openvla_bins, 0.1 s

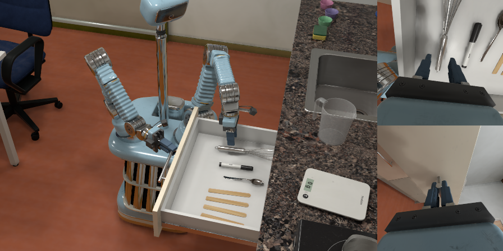R -63 100 1935, 74 44 -51, 1 -76 -65, 12. L 176 52 1938, 10 79 61, -24 61 -75, 44. Camera 1374, 1 -76 -65

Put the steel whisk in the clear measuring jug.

128 128 128 128 128 128 0 128 134 133 129 127 128 118
